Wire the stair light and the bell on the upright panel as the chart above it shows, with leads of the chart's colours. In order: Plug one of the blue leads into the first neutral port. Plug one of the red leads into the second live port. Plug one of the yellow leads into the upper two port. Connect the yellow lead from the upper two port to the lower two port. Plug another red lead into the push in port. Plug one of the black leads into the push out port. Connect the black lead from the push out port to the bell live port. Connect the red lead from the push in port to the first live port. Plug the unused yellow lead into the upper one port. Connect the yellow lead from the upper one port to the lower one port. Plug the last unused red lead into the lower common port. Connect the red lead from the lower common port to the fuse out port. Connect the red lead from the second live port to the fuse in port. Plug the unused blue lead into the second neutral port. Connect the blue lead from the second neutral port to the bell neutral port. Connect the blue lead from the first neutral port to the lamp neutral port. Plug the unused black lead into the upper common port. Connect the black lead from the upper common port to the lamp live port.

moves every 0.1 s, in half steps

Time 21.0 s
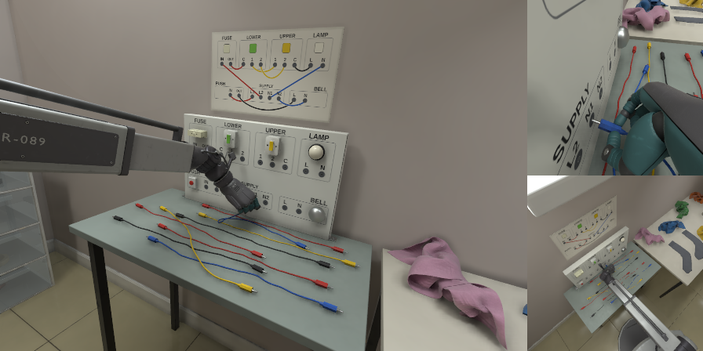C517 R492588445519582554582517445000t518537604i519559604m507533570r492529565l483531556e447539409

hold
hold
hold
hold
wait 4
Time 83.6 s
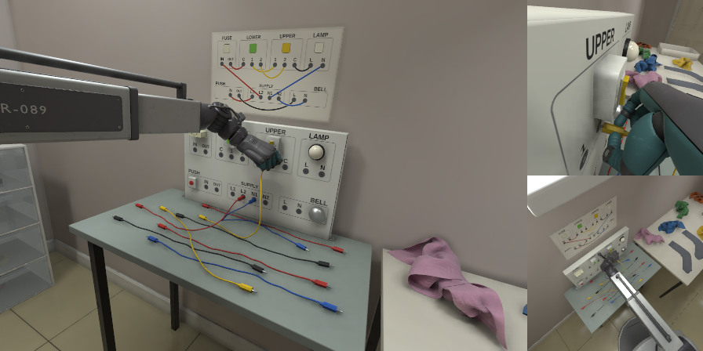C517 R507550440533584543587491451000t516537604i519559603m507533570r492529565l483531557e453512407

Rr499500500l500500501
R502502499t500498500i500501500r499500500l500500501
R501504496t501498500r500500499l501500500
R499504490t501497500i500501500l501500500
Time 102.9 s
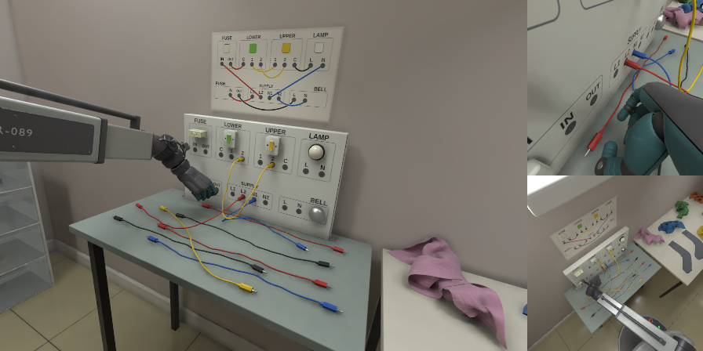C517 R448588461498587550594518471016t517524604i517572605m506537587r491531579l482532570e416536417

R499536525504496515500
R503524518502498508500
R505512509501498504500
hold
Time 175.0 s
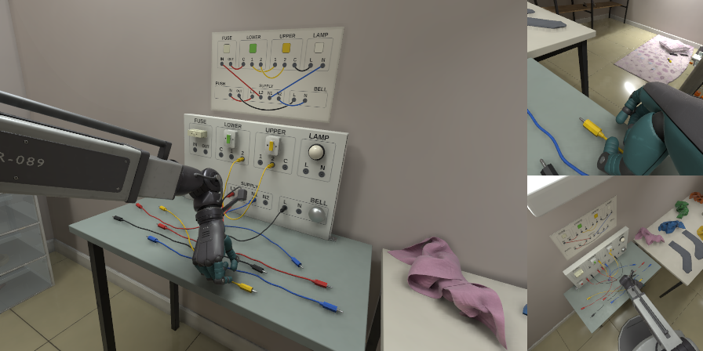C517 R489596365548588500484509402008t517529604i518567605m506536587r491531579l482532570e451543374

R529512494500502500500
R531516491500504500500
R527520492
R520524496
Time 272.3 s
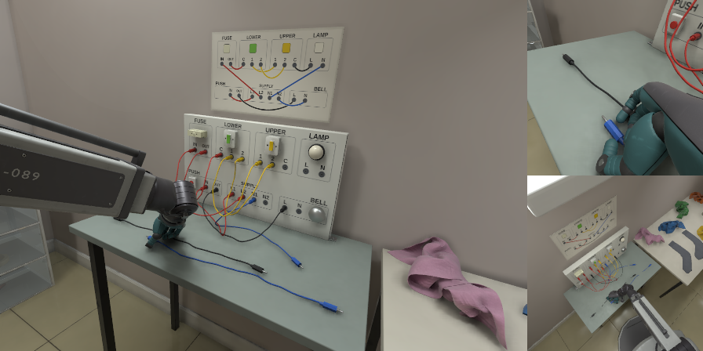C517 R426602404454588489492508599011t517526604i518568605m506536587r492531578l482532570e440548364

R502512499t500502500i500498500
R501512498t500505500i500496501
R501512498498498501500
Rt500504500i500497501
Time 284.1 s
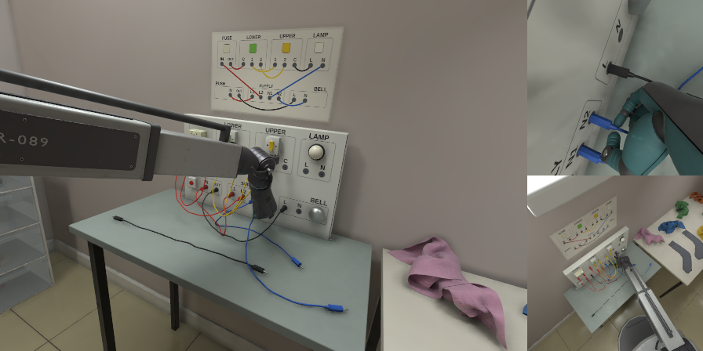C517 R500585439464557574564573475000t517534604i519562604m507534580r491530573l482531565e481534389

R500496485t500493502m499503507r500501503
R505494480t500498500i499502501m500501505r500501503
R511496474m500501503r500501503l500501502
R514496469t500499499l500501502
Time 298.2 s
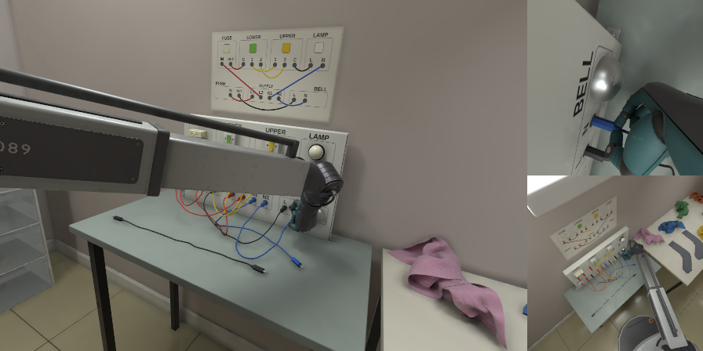C517 R528584427450537578537591481000t516540602i520555602m507532574r492528566l483530558e519538378

Rm500500497r500500497
hold
hold
R501500502t503510495i502489494m500501500r499501499
R498500492t502504498i501496498m500502505r499500502l501500503
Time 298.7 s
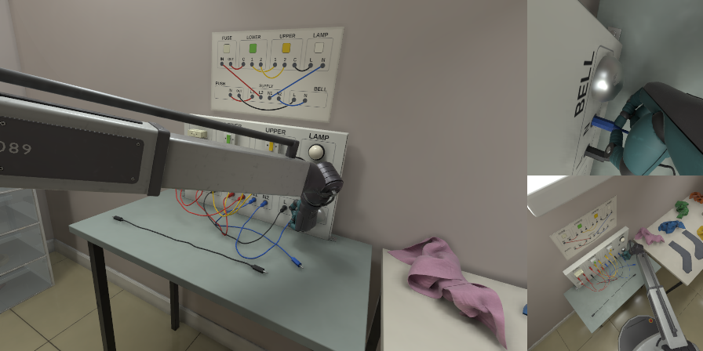C517 R528584427450537578538591481000t517540602i520555602m507532571r492528565l483530557e519538378

R497500490t501495501i499506502m500501507r499502509l500501507
R499498490t500491501i498510502m499503513l499501509
R500496485t499491501i498511503m499503511r500501506
R503496480t500493502i499507502r500501503
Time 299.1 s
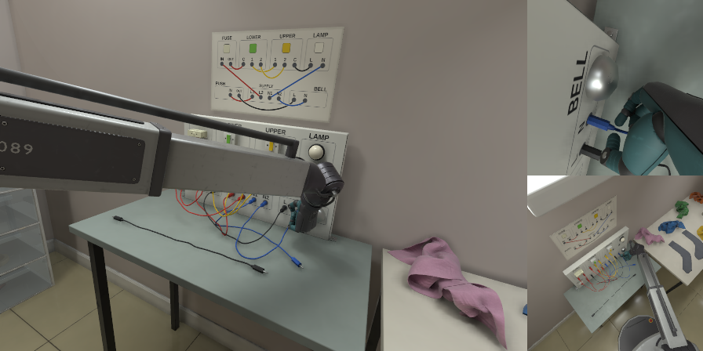C517 R527584425450537578538591481002t517533603i518563604m506535583r491530574l482531565e518537376

R507498475t500497501i499502501r500501503l500501502
R513498471i500501500m500501502r500501503l500501502
R509496473496504501500t500497499i499503500r500501503l500501505
R502494472492510500500
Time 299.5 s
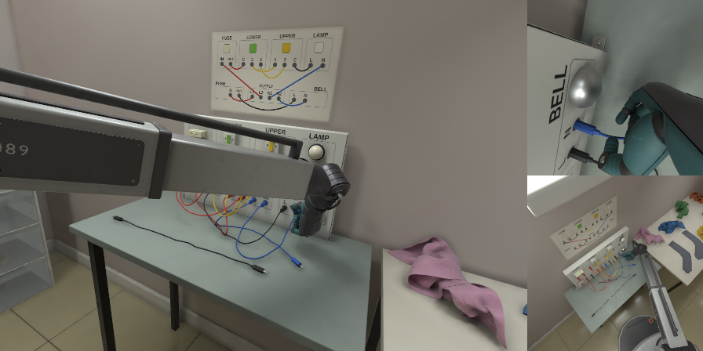C517 R529583419451538578537590480008t517529604i518567605m506536587r492531577l482532568e519536371

R497494474487516498500
R495496474482522497500i500501500
R493496475480526495500
R495496474477528494500
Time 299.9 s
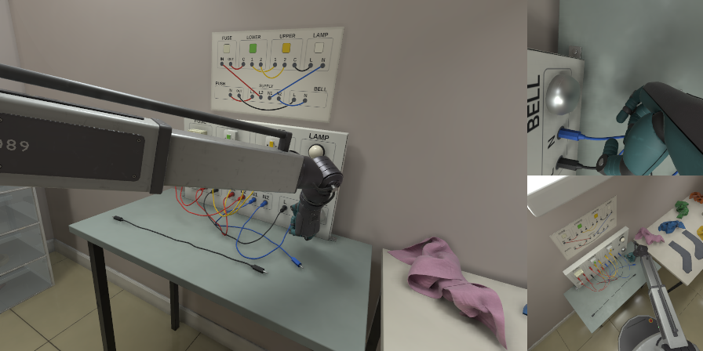C517 R529582413464549580535586463011t517527604i517569605m506537587r492531578l482532570e513532369

R493498475476528495500
R491500477476528496500
R492502479476528496500
R494504479474530497500
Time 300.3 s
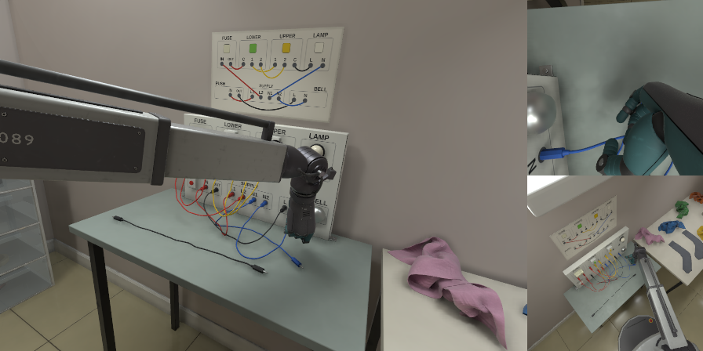C517 R528583408483563575527577442011t517527604i518569605m506537587r492531578l482532570e504528371

R493504481476530496500
R493504481476528495500
R493506483476528495500
R493508483476530496500
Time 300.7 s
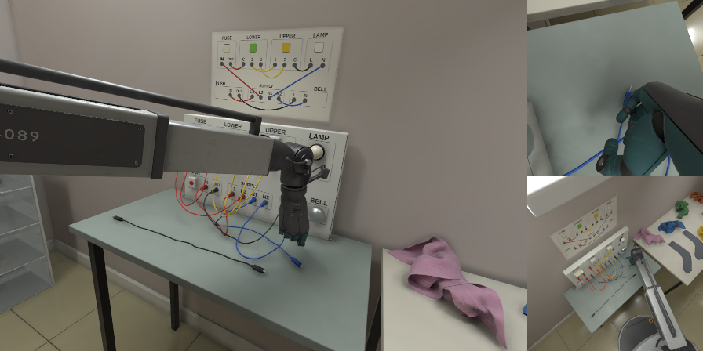C517 R526584403501576564515564424011t517527604i518569605m506537587r492531578l482532570e498526377

R493508483476530496500
R494508485476528496500
R494510485476528496500
R492512488476530495500
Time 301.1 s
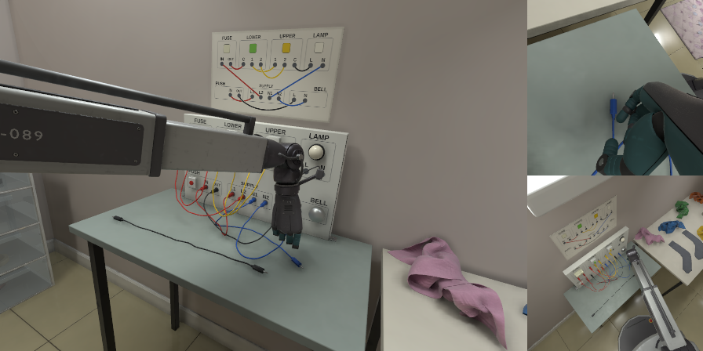C517 R525587399516586548498549413011t517527604i518569605m506537587r492531578l482532570e495528383

R492512488476530495500
R494514487476528496500
R494516487476528496500
R495516489476528496500
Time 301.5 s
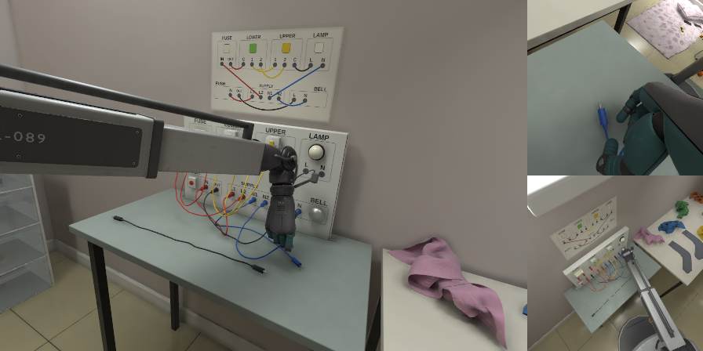C517 R524590395528592527479533408011t517527604i518569605m506537587r492531578l482532570e494532392

R495518491476528496500
R497520490476528496500
R498520492480524497500
R498518494485520498500
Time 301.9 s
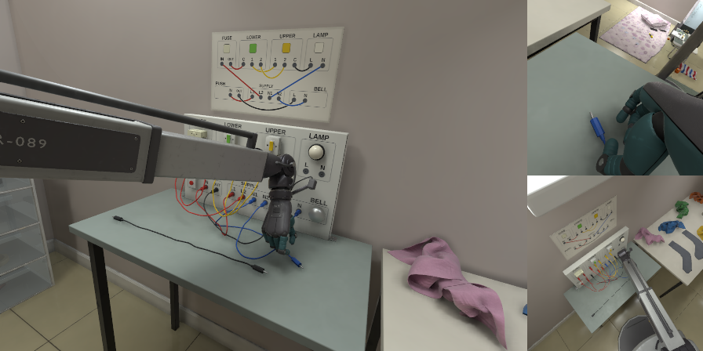C517 R523594392534594505461519410011t517527604i518569605m506537587r492531578l482532570e496539399

R499518496489512499500
R501518498494506500500
R501512498
hold
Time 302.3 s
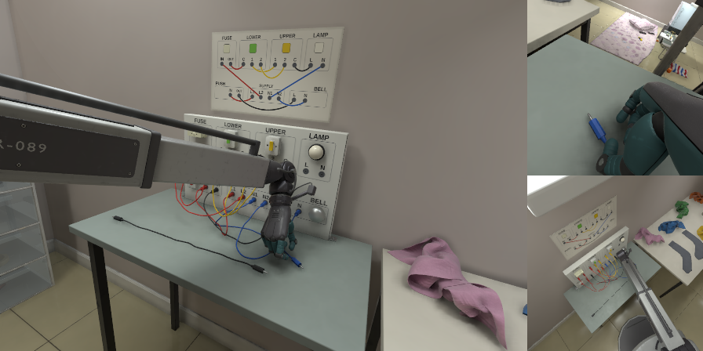C517 R523597391535594497456514411011t517527604i518569605m506537587r492531578l482532570e498543402

hold
hold
R510502497t500499500i500501500
R519506495
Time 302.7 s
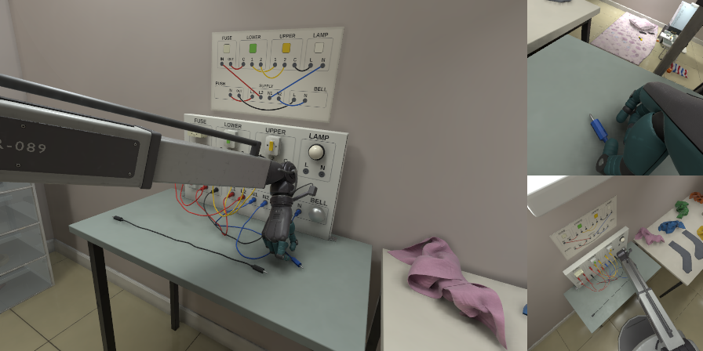C517 R524598391535594498456514411012t517527604i518569605m506537587r492531578l482532570e498543401

R523514493
R521520494
R513520496
R507518496
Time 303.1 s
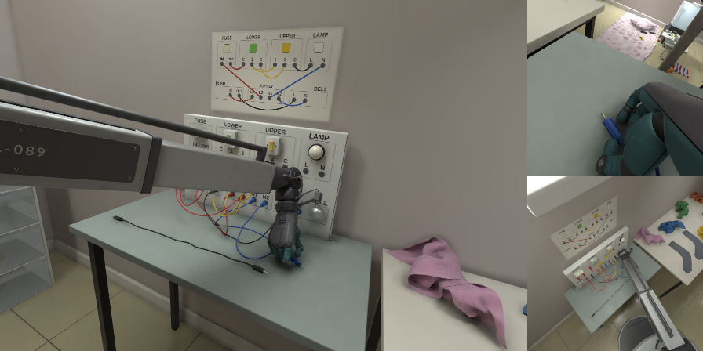C517 R528601390535594498456514411012t518526604i518569605m506537587r492531578l482532570e502546401

R503514497
R502514499t500501501i500499501
R502514501502500499500t500505500i500497501
Rt500505500
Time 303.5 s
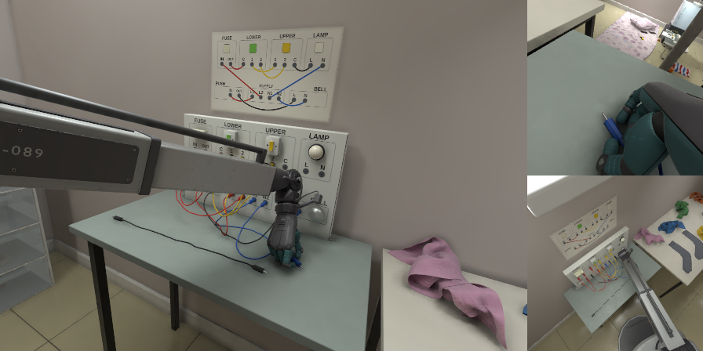C517 R528602389535594498456514411008t518528604i519565603m506537587r492531578l482532570e502548400

Ri500498502
Rt500503500i500498502
R502510501i500498502
Rt500503500i500498502
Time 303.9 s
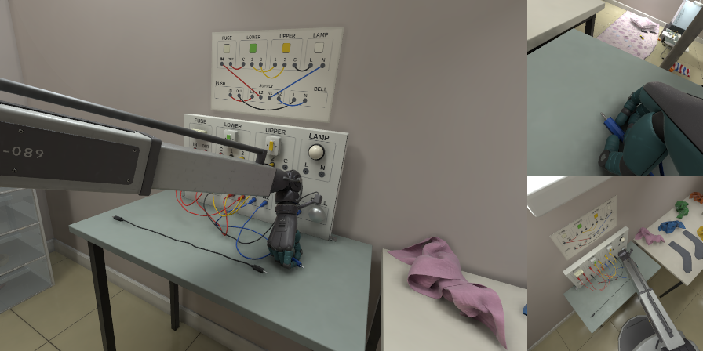C517 R528603389535594498456515411002t518532604i519560602m506537587r492531578l482532570e502548400

Rt500500499i499501502
Rt500504498i500498501m500499498r500499498l501500499
Rt500507497i500495499m500498496r500499496l501499496
Rt501508497i501494499m500498496l502499496
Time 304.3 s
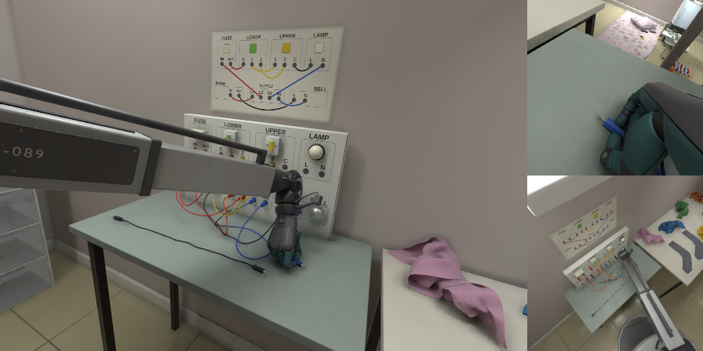C517 R528603389535594498456515411000t517534603i519558601m506535585r492531576l482532568e502548400

Rt501508497m500498496r500499496l502499496
Ri501494499m500498496r500499496l502500496
Rm500498496r500499496l501499496
Rt501507497m500499496r500499496l501499496
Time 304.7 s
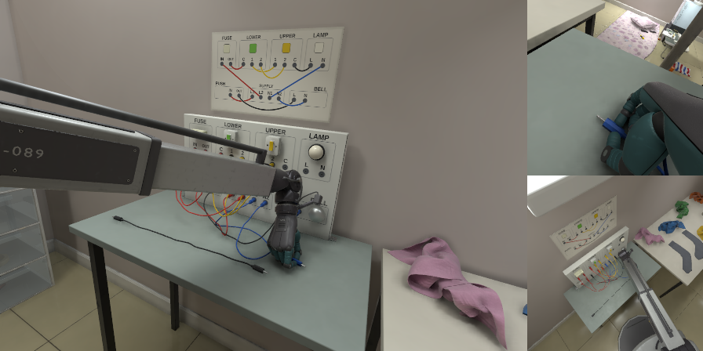C517 R528603390535594498456515411000t518536603i519558602m506533580r492530572l484531563e502548400

R502506501t501507497i501493498m500499496r500499496l501499496
R502502499m500499496r500499496
R502498499t501508496m500499496r500499496l500500498
R501490498i501492497m500499496r500499496l500500498
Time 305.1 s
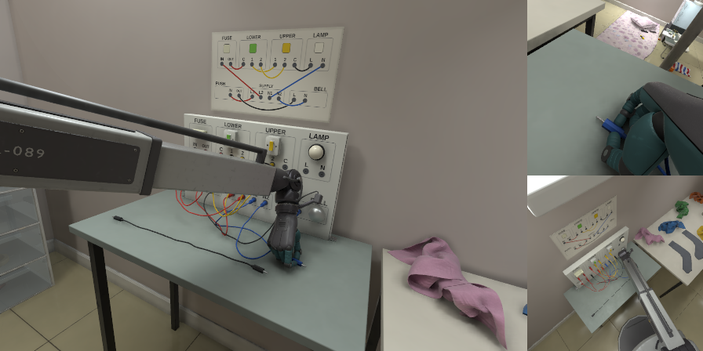C517 R528602390535594498456515411000t517536604i519559604m507532575r492528568l484530559e502548400

R503486497
R513490488t501506497i501493497m500500497r500500496l500501499
R525496478t501503498i501495497
R537494471498494501500m500501499r500501498l500501501
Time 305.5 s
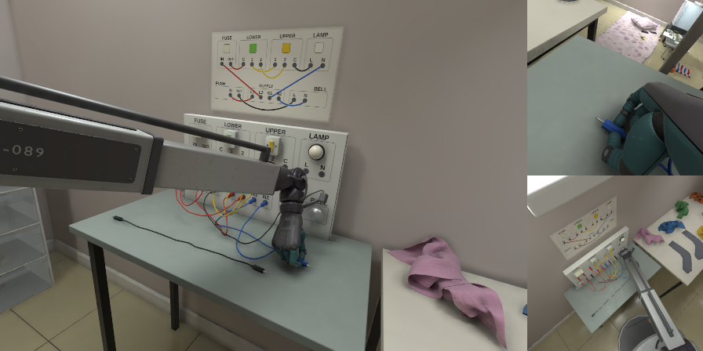C517 R532600386535594498456515411000t517536604i519559604m507532572r492528565l483531557e504546398

R546490466498486499500l501500502
R547484468496478495500m500501501l501500503
R542478471494470493500t501504498
R537474477492464494500t501505498i501494497r499501498l500500501
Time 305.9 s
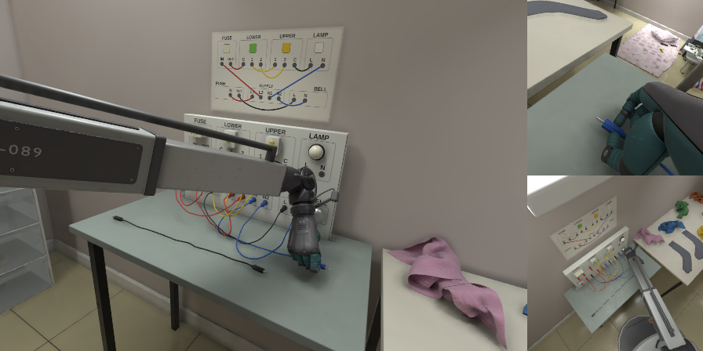C517 R541596380538593502474512404000t517536604i519559604m507533573r492529566l483531558e508544392

R531472485492464494500t501506497i501493496m500500499
R523470493494464493500t501507496m500500498r499500497l500500499
R518468497494464493500t501508496i501492496
R515466500492464494500t501509495i501491495
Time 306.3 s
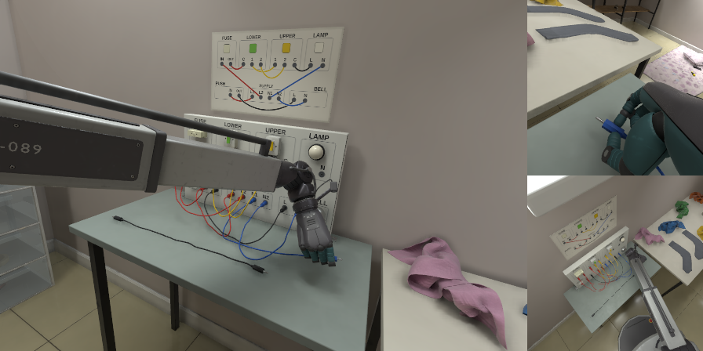C517 R546589378540591508502508400000t517536604i519559604m507533571r492529564l483531557e504540387

R511466503492466494500m500500499r500500498
R509466508494466493500t501506497i501494497
R505464511494464493500t501504498i501496498
R502462514494464493500m500500501r500501499l501500502
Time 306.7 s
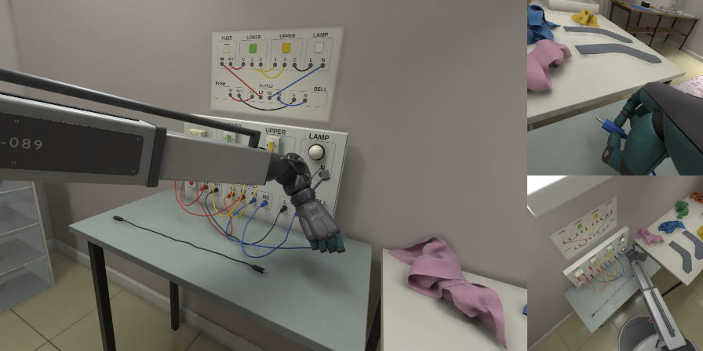C517 R548582380541590514529502404000t517536604i519559604m507533570r492529564l483531557e498535384

R501464516494464493500m500500502r500501500
R499464519494464493500m500500503r500501501l501500503
R498462521495466495500
R495460524495466495500
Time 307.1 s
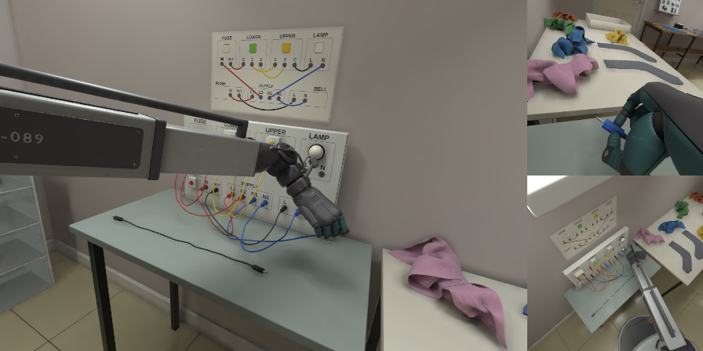C517 R547573385540589520553496415000t517536604i519559604m507533573r492530566l483531559e492529381

R493460527494464493500
R492462529494464493500i501495497
R491462534492464494500
R490462536494464493500
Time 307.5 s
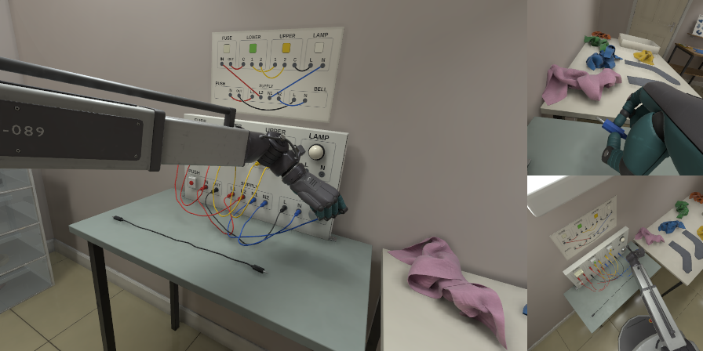C517 R545564392538589526573488433000t517536604i519559604m507533573r492530566l483531559e486524379

R488462539495464495500
R489464543495464495500
R491464548494464493500
R491466550494466493500r499500498
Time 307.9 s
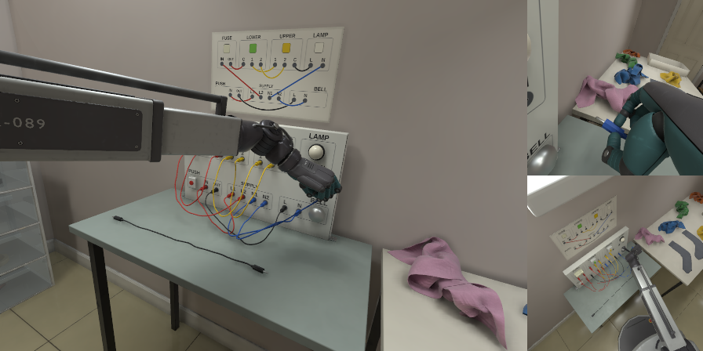C517 R542556402534589531588482456000t517536604i519559604m507533573r492530566l483531559e482518379

R493470554495468495500t502506497i501494497m500500499l501500500
R497474555497478497500i501493496m500500498r499499497l501500499
R501480554499488498500t502507496i501492496m500500497
R506490544i501493496
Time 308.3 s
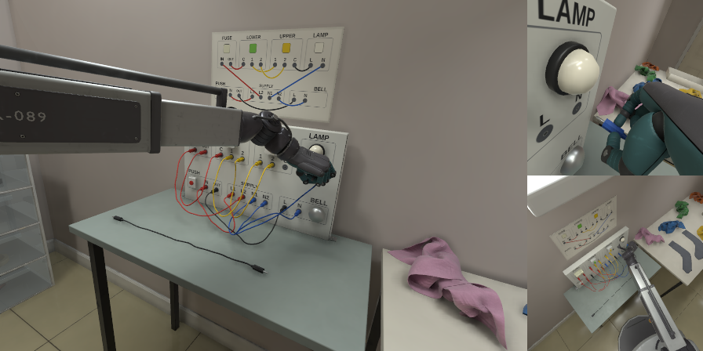C517 R541551414531589533593479469000t518536604i519559604m507533571r492529565l483530557e481514384

R509496531t501504498i501496498r500500498
R505500517m500500501r500500499l501501501
Rm500500502r500501500l501501502
R502500499t500504498m500500503
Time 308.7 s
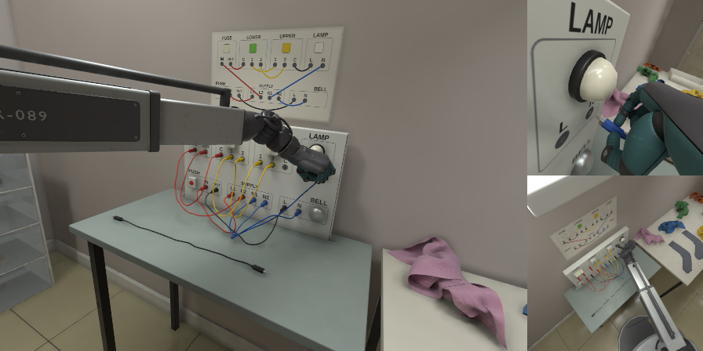C517 R542551417531589534593479469000t518536604i520559604m507533572r492529565l483531558e482514388

hold
hold
R505502503501496502500
R506502507501494502500
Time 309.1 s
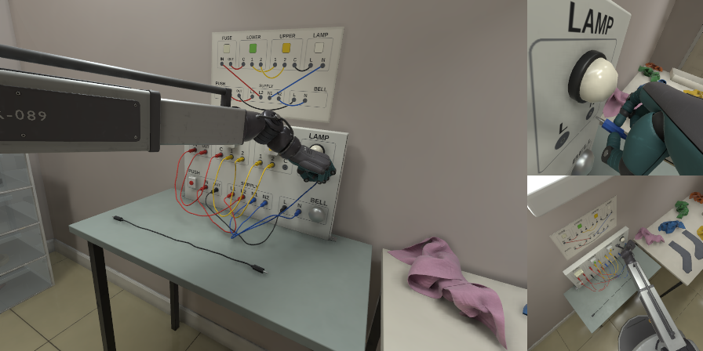C517 R543551417530589534593480470000t517536604i520559604m507533573r492530566l483531558e483514388

R507500509
R507500509
R507500509
R505500509
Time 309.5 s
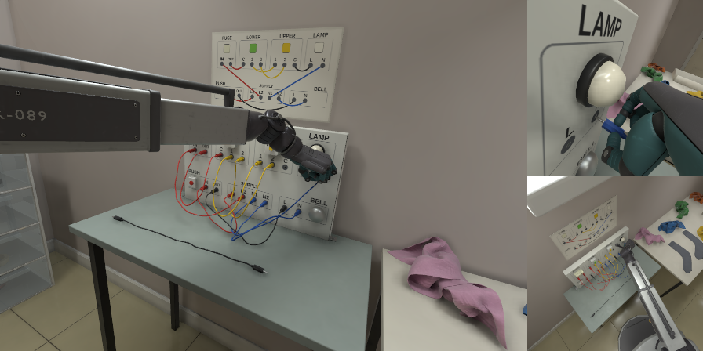C517 R544551419530589535594480471000t517536604i520559604m507533573r492530566l483531558e484514389

hold
R502500501
hold
hold
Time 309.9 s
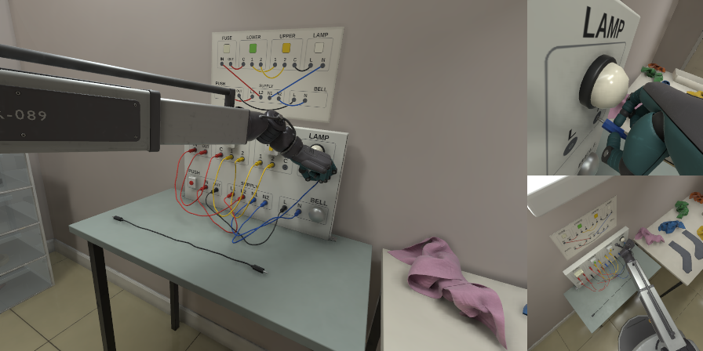C517 R544551420530589535594480471000t517536604i520559604m507533573r492530566l483531558e485514390

R501500502498500501500
R501498502t501507496i500493496r499500500l501500502
R501494502t502509495i501491495m500500499r500500499l501500501
R499494502m500500498r500500498l501500500
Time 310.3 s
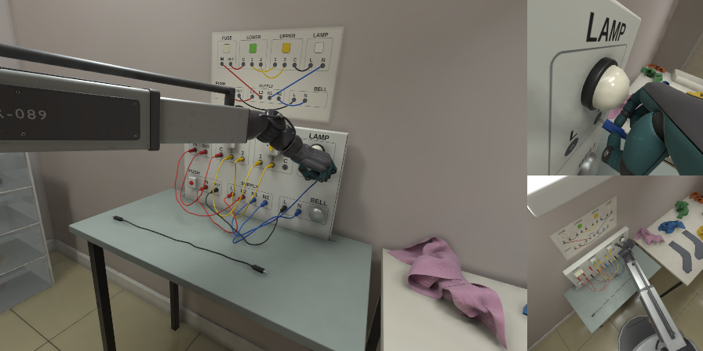C517 R544551420530589534594480471000t517536604i519559604m507533573r492530566l483531559e484513390

R499494504r500499497l501500499
R502496508t502509495i502491495m500500498
R508498512t501511494i502489494
Rt502513493i503487492l501500500
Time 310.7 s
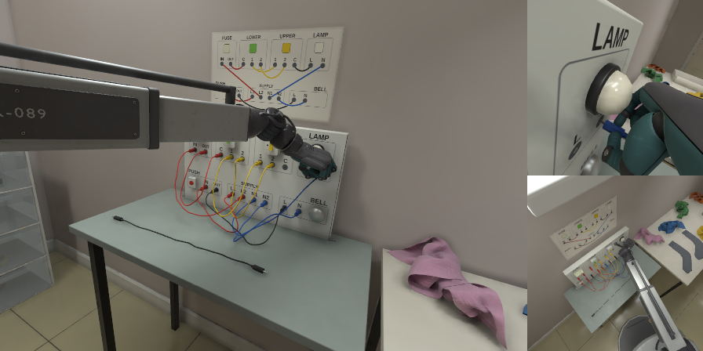C517 R544550421530589534594480471000t517536603i519559604m507533571r492529564l483531557e485512391

Rt503514492i503486491
Rt503516491i503485490m500500499
Rt503517489i504484488
Rt502513493i503487492
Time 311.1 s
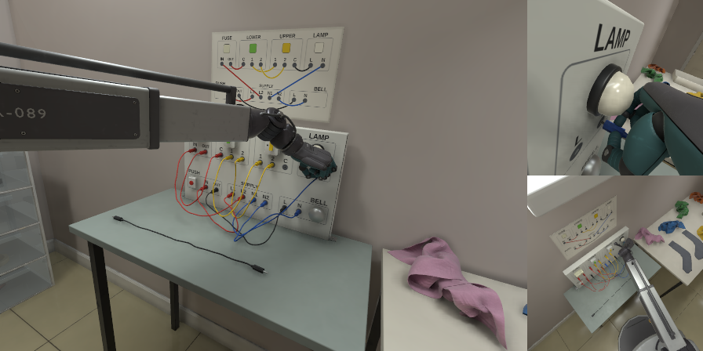C517 R544550421530589534594480471000t517537603i519558604m507533570r492529564l483531557e485512392

R502502506t501504498i501495498l501500500
Rt500499500i500501500m500500501r500500501l500500501
Rr500500501l500500501
R502502501t500498500r500501500l500500501
